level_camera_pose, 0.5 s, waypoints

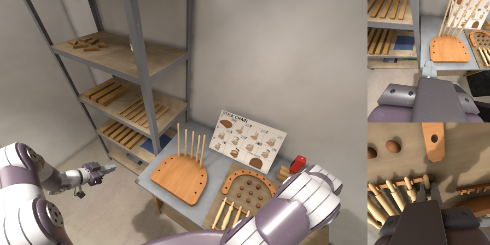R 407 957 237, 1 100 0, 85 0 -53, 15. L -342 700 424, 53 57 63, 75 3 -66, 0. Base. Camera 1774, 0 69 73, 100 0 0
R602739309501600500585500447015 L415675356553557563575503434000 B500500500

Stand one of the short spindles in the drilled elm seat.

R594723325513598513592493461000 L414675356553557563575503434000
